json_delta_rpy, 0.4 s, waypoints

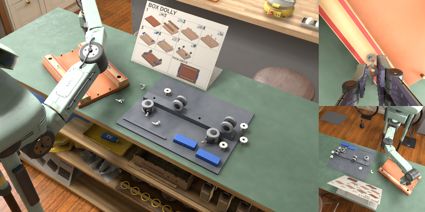R 779 334 996, 0 0 -100, -67 74 0, 13. Base. Camera -69 -778 1894, 56 45 -69, 65 -76 2

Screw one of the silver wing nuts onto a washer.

{"arm": {"position": {"x": 1.3, "y": -1.6, "z": -12.1}, "rotation": {"roll": 0.0, "pitch": 0.0, "yaw": -0.1}, "grip": 0.00}, "base": {"forward": 0.1, "left": -0.1, "turn_left": 0.0}}
